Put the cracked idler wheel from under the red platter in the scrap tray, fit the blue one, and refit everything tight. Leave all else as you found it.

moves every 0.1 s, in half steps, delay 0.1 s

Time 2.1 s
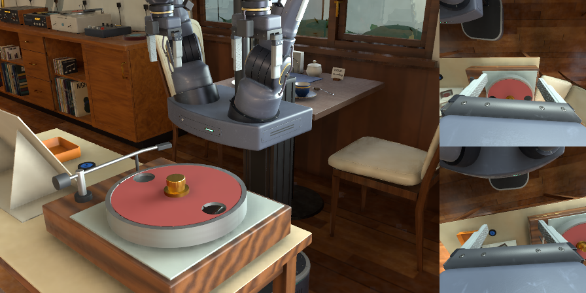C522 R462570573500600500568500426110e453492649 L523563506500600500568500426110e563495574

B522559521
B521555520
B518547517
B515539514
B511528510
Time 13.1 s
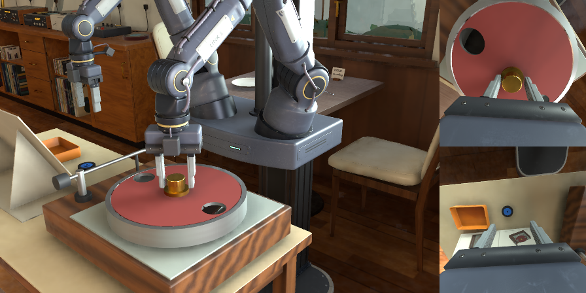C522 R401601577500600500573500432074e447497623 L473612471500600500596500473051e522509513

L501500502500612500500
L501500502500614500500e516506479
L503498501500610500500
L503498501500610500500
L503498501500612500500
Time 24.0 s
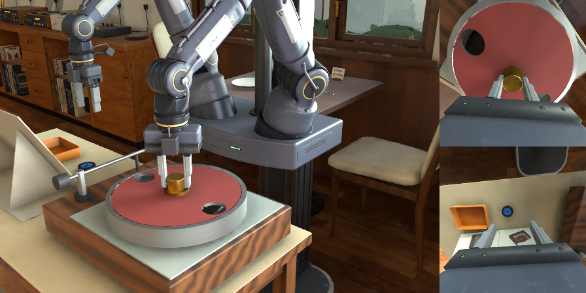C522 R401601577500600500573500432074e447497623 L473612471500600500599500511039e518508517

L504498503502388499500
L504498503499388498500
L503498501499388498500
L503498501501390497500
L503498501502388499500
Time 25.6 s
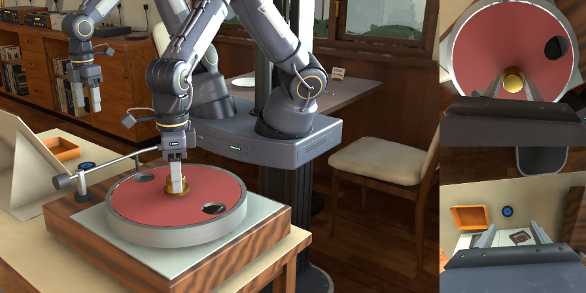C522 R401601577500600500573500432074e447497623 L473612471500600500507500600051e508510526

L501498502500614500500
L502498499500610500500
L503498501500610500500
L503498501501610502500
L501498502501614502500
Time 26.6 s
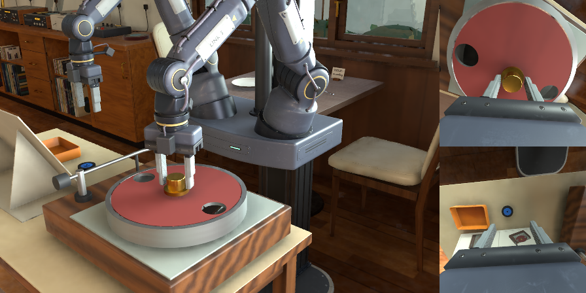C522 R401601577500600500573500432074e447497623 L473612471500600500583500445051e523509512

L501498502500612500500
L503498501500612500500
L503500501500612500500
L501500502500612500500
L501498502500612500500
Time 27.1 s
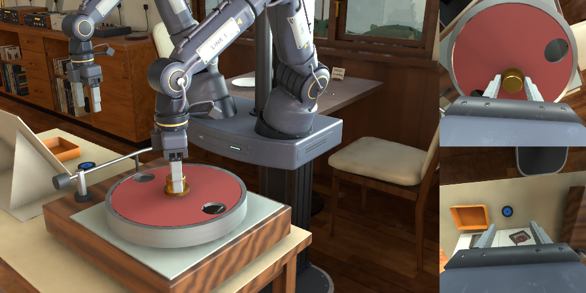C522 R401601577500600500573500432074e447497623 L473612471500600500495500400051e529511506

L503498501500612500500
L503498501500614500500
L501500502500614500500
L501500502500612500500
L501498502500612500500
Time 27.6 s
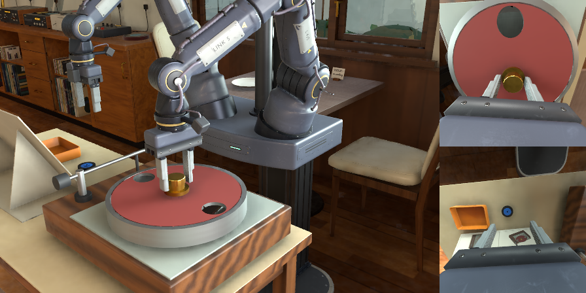C522 R401601577500600500573500432074e447497623 L473612471500600500412500453051e535514500

L501498502501614502500
L502500499501614502500
L502500499500606500478
L501498502500572500500
L501498502500540500500
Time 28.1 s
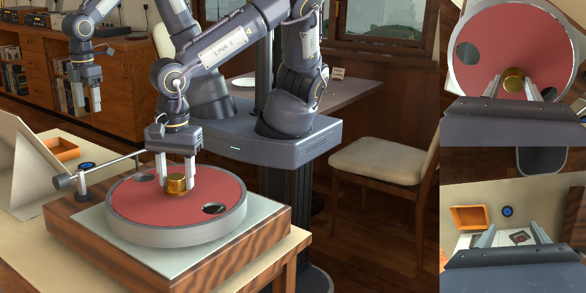C522 R401601577500600500573500432074e447497623 L473612471500600500410500543051e539517495

hold
L503498501500504500500
hold
hold
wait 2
L503498501500452500500
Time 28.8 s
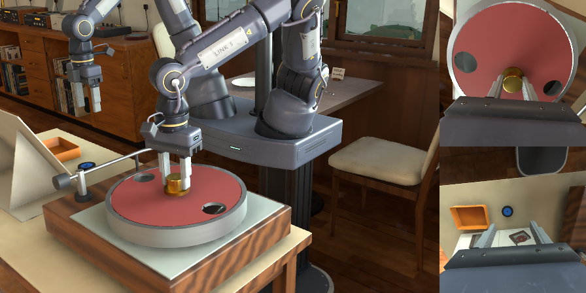C522 R401601577500600500573500432074e447497623 L473612471500600500413500550039e539518495

L503498501500406500500e481484520
L503498501500386500500
L503498501499388498500
L503498501499388498500
L503498501500388500500
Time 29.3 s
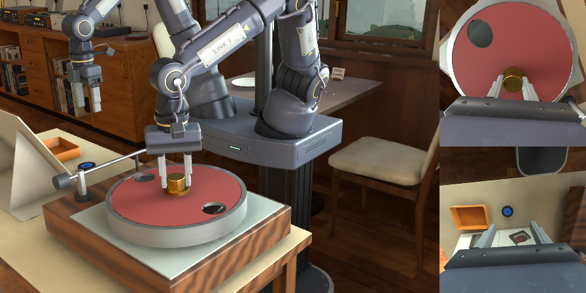C522 R401601577500600500573500432074e447497623 L473612471500600500406500467039e534514500

L503498501500388500500
L503498501500386500500
L503498501502386499500
L503498501502386499500
L503498501502388499500
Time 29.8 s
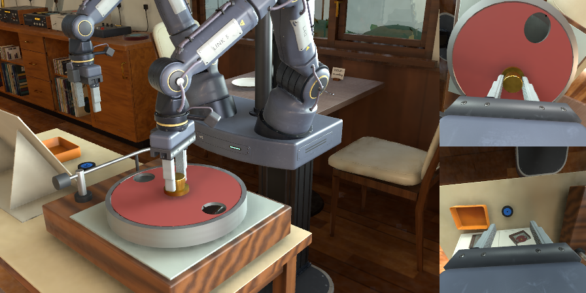C522 R401601577500600500573500432074e447497623 L473612471499600500480500402039e530511506

L503498501502388499500
L503498501502390499500
L503498501502388499500
L503498501502388499500
L503498501500386500500
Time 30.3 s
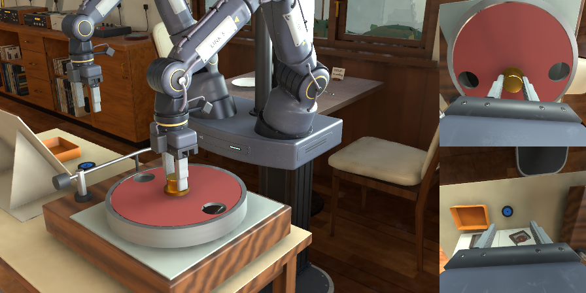C522 R401601577500600500573500432074e447497623 L473612471500600500575500433039e523509512

L503498501500386500500
L503498501500388500500
L503498501500390500500
L503498501500388500500
L503498501500388500500
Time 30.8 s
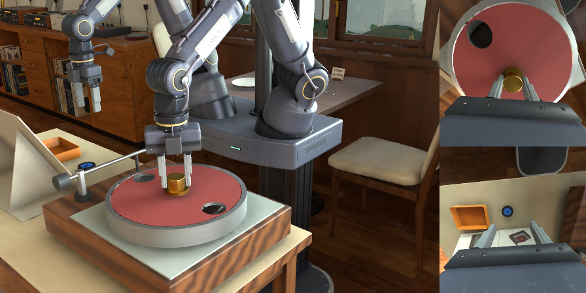C522 R401601577500600500573500432074e447497623 L473612471500600501595500531039e517508518

L503498501499388498500
L503498501499388498500
L503498501499390498500
L503498501499390498500
L503498501500394500512e460514531
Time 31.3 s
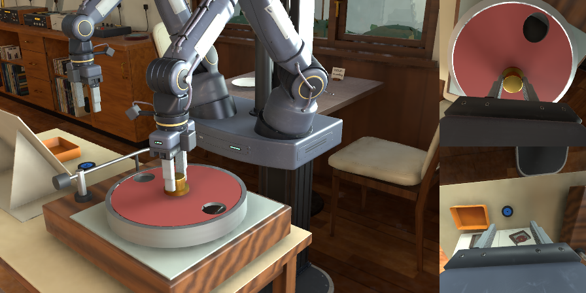C522 R401601577500600500573500432074e447497623 L473612471500600500521500598039e509510526

L503498501500426500500
L503498501500460500500
hold
L503500501500498500500
hold
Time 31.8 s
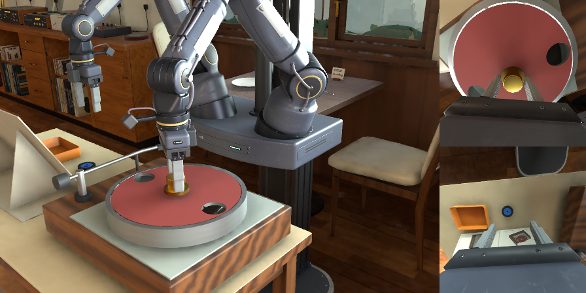C522 R401601577500600500573500432074e447497623 L473612471500600500475500597051e505511529

hold
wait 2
L501498502500546500500
L501498502500592500500
L504498500500610500500
L503498501500612500500
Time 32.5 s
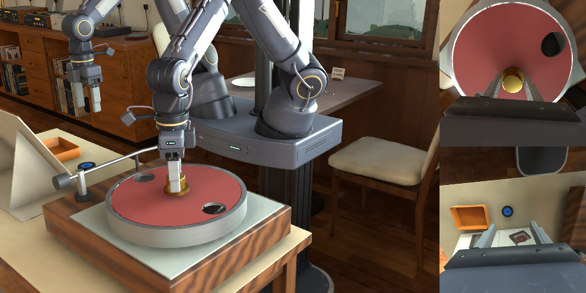C522 R401601577500600500573500432074e447497623 L473612471500600500518500598051e509509525

L501500502500612500500
L500498500500612500500
L503498501500610500500
L503498501500612500500
L503498501501610502500
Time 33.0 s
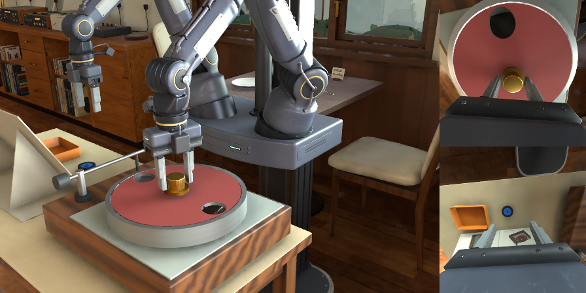C522 R401601577500600500573500432074e447497623 L473612471500600500594500535051e517508518

L502498499501614502500
L503500501500612500500
L501500502500614500500
L501500502500612500500
L503498501500612500500
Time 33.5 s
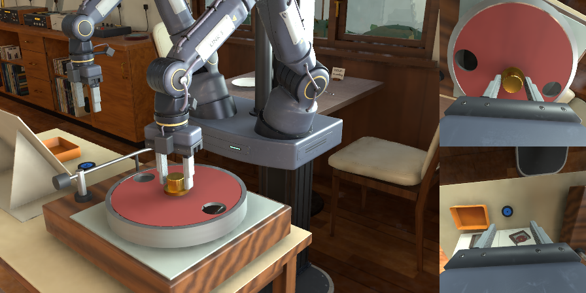C522 R401601577500600500573500432074e447497623 L473612471500600500577500437051e524509511

L503498501500612500500
L503498501500614500500
L501498502500612500500
L501498502500612500500
L501500502500612500500
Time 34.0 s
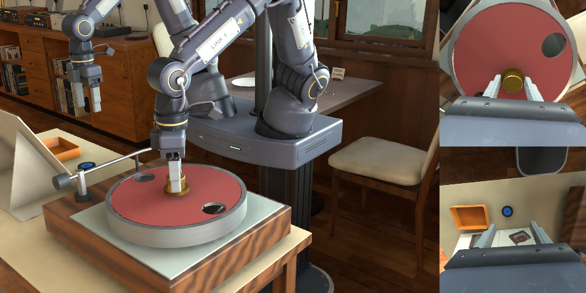C522 R401601577500600500573500432074e447497623 L473612471500600500484500401051e530511505

L501500502501612502500
L501500502501610502500
L503498501500612500500
L503498501500610500500
L501498502500612500500
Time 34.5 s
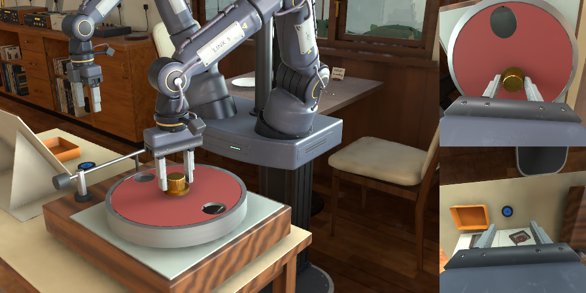C522 R401601577500600500573500432074e447497623 L473612471500600500407500464051e536515499

L501500502500610500500
L501500502500604500478
L502498499501574502500
L503498501501538502500
L501498502498516501500
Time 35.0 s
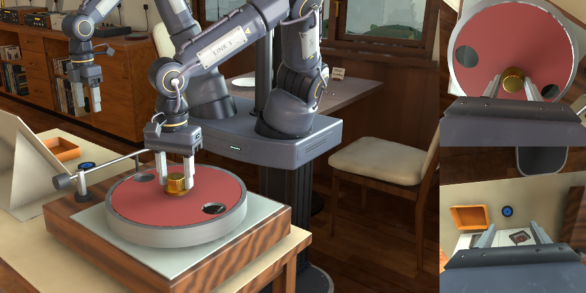C522 R401601577500600500573500432074e447497623 L473612471500600501411500546045e539517495

hold
hold
hold
hold
L503498501502452499500
L503498501502406499500
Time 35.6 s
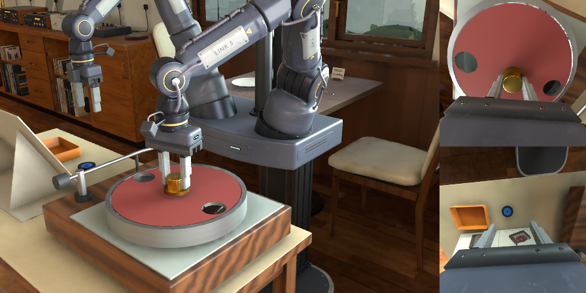C522 R401601577500600500573500432074e447497623 L473612471500600500411500546039e538517496

L503498501499390498500
L503498501499388498500
L503498501499388498500
L503498501499388498500
L503498501499390498500
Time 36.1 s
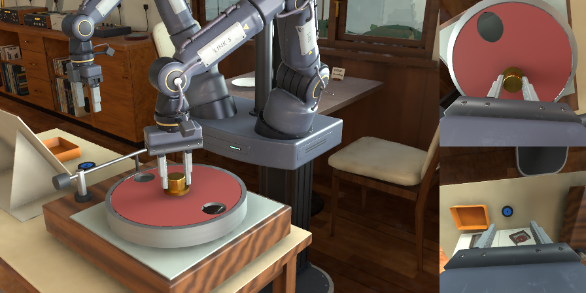C522 R401601577500600500573500432074e447497623 L473612471499600500415500448039e534513501

L503498501502388499500
L503498501502386499500
L503498501502390499500
L503498501502388499500
L503498501502388499500
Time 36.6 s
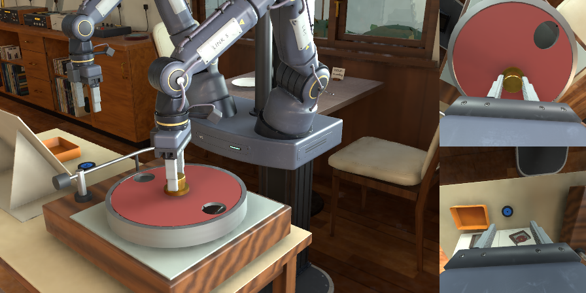C522 R401601577500600500573500432074e447497623 L473612471499600500501500400039e529510507

L503498501502388499500
L503498501502388499500
L503498501500386500500e470496526
L503498501500386500500
L503498501500386500500
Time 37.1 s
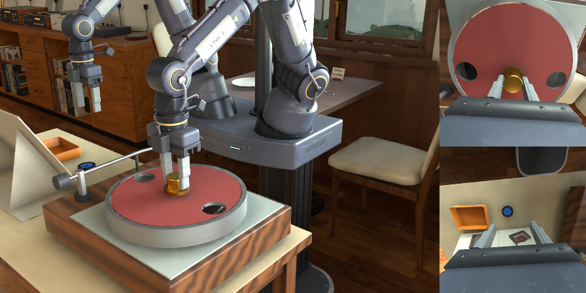C522 R401601577500600500573500432074e447497623 L473612471500600500587500450039e522509513

L503498501500388500500
L503498501500388500500
L503498501500388500500
L503498501500386500500
L503498501500388500500
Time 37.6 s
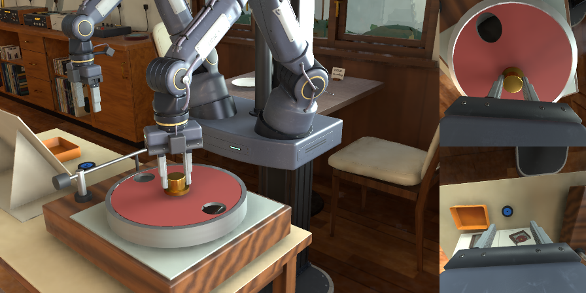C522 R401601577500600500573500432074e447497623 L473612471500600500587500550039e515508520

L503498501500388500500
L503498501499388498500
L503498501499388498500
L503498501500392500500
L503498501500424500500
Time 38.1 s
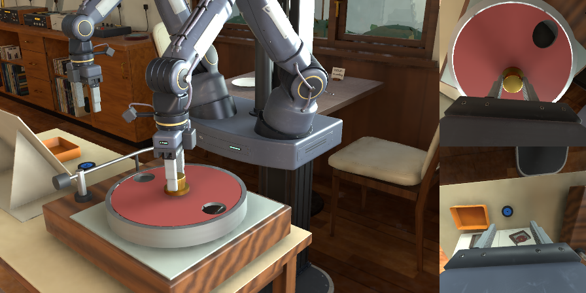C522 R401601577500600500573500432074e447497623 L473612471500600500501500600039e507510527

L503498501500462500500
hold
hold
hold
L503496501500500500500
L503492501
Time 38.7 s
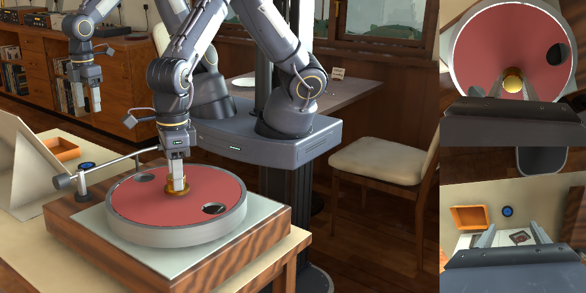C522 R401601577500600500573500432074e447497623 L473612471500600500475500597039e506511528

L503488501
L503484501
L503484501
L503486501
L503486501
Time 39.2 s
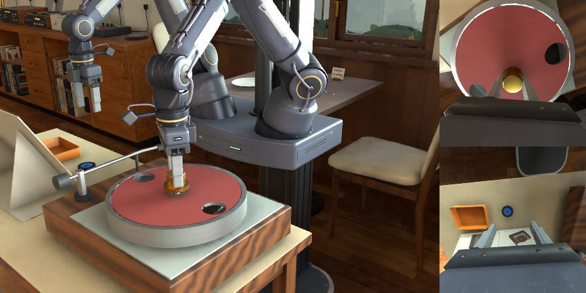C522 R401601577500600500573500432074e447497623 L473609471500600500475500597039e507510529

L500482500
L500486500
hold
hold
L502486513500514500500
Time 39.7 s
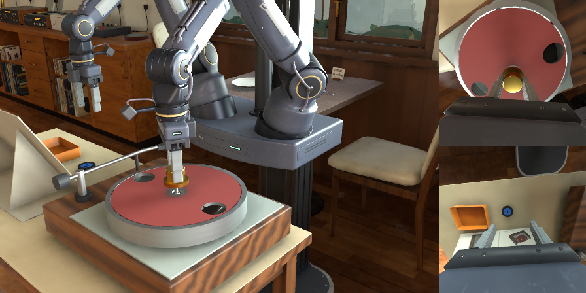C522 R401601577500600500573500432074e447497623 L473607471500600500475500597039e507509529

L503474528500530500500
L502476553500552500500
L501486573500572500500
L500492585500584500500
L500494585500584500500
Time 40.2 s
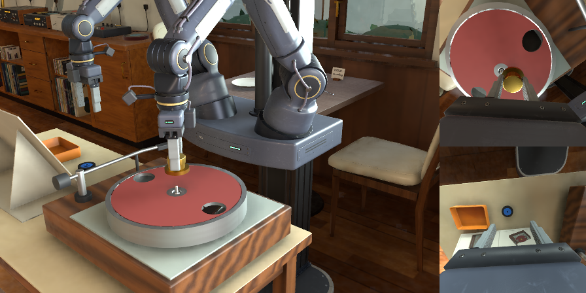C522 R401601577500600500573500432074e447497623 L473603483500600500519500598039e516502535

L500496589500586500500
L500496587500586500500
L501498584502584499500
L501500584502584499500
L500514576500580500500
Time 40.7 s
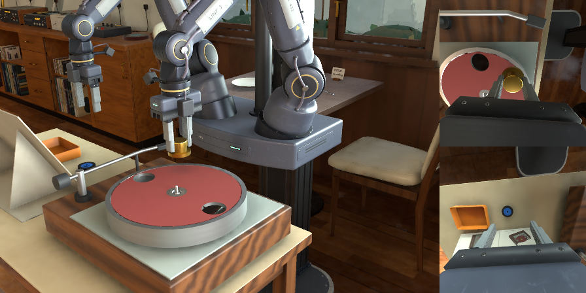C522 R401601577500600500573500432074e447497623 L473603506500600500584500555039e526497539

L501530566501574502500
L501552547503556501500
L502566526502536499500
L502566513500518500500
L504556504
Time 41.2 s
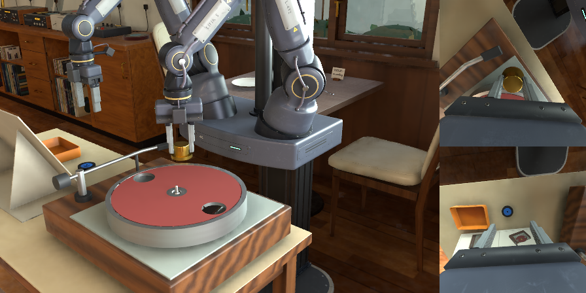C522 R401601577500600500573500432074e447497623 L472616519500600500600500505039e520500538

L503536501
L503522501500500500500
L502508499
hold
hold
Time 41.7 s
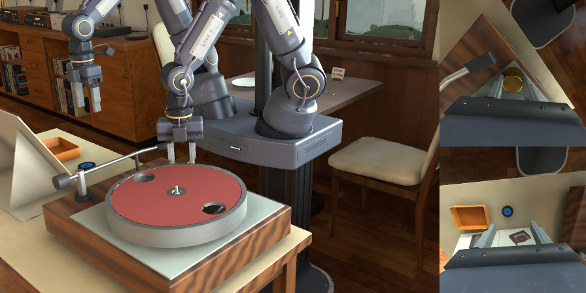C522 R401601577500600500573500432074e447497623 L472624519500600500600500504039e515502536

L503496501
hold
hold
hold
L502500499500500500523
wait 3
L501498502
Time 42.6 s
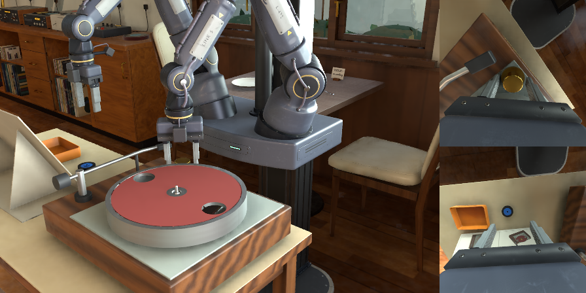C522 R401601577500600500573500432074e447497623 L472624519500600500600500504062e515502536

hold
R501506502 L503490501
R495528503 L504472500
R487554502 L504448496500502500476
R481578503 L508428485500508500500
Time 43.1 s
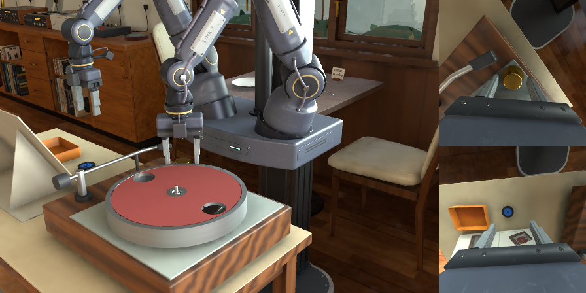C522 R399607577500600500573500432074e444499619 L473618519500600500600500504062e520500537

R475592503 L514420469500514500500
R471596505 L522432449500520500500
R475588503 L527452433500526500500
R481572503 L533474421500528500500
R490550503 L536488415500526500500
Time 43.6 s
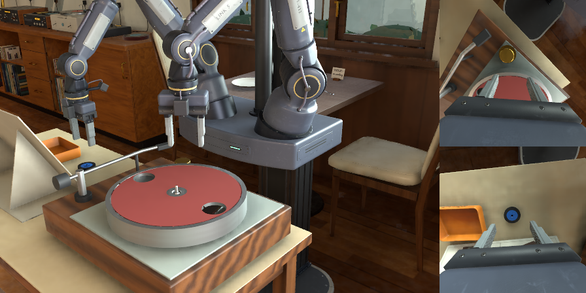C522 R393631578500600501573500432074e430509607 L478603504500600501599501484055e534496532

R496534502 L539496407499526498500
R500520500 L539498407498528501500
L539500407498528501500
R503502501 L540500404500528500500
L537500408500526500500
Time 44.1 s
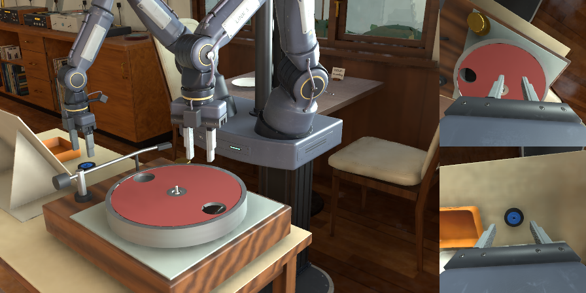C522 R392636578500600500573500432074e427512604 L488603479500600501591500460038e537500521

L537498408498526501500
L539498407497528499500
L536502411499528498500
L533506414500526500500
L531512427498522501500
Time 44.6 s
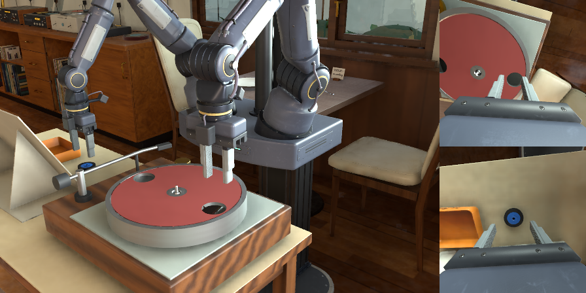C522 R392636578500600500573500432074e427512604 L497604454500600501579500438038e537506509

L522516449498514501500
L514518471500508500500
L505520488500504500500
L502518499
L501510502
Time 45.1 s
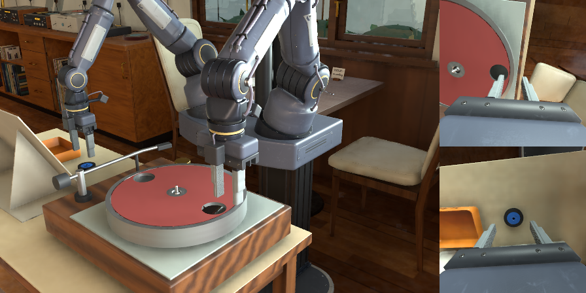C522 R392636578500600500573500432074e427512604 L500609446500600501573500432038e536510504

hold
hold
R503520501
R503540501
R503544501
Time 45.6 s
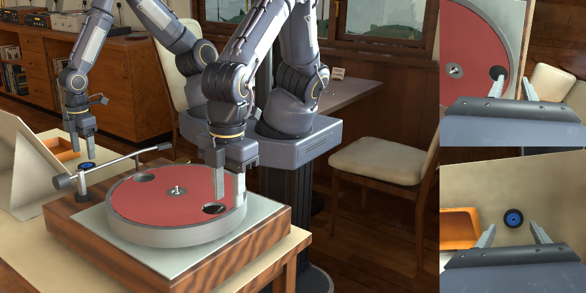C522 R392640578500600501573500432074e425515602 L500609446500600500574500432038e536510503

R503536501
R503530501
R501526502
R501516502
hold
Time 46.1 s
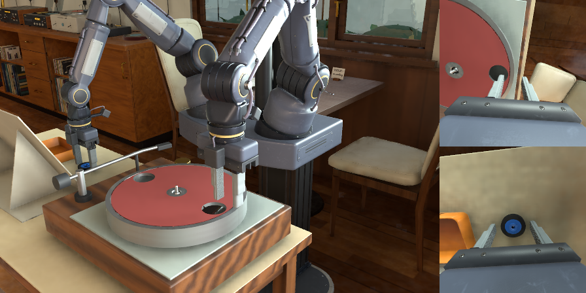C522 R392649578500600500573500432074e421520599 L500609446500600500574500432038e536510504

hold
R501498502500498500468
R501498502
hold
hold
hold
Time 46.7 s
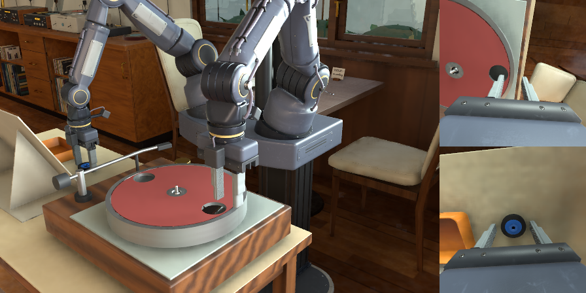C522 R392648578500600500574500433058e421520599 L500609446500600500574500432038e536510504

hold
hold
hold
R500476504
R498454510
R491438527
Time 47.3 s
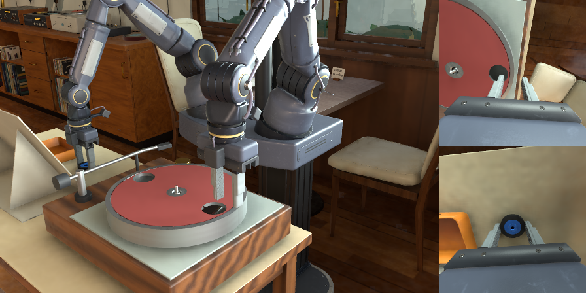C522 R392645578500600500574500433053e423517602 L500609446500600500574500432038e536510504

R483436546
R475450566
R472472579
R468488589
R465496591
